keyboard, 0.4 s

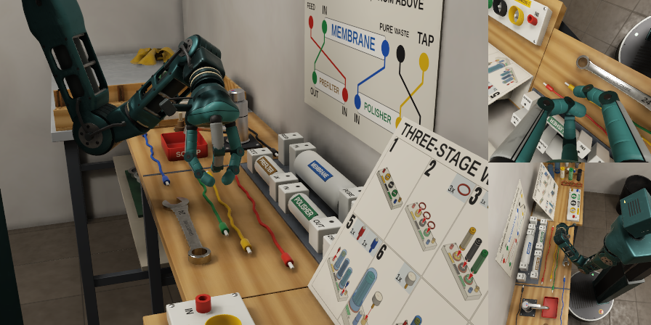R -56 405 1035, 9 90 -42, -20 43 88, 17, tips 0 18 128, 14 8 152, -14 8 152. Base. Camera 538, -1 34 94, 100 3 0

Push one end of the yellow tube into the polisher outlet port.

> d29 f51 w28 i1 x1
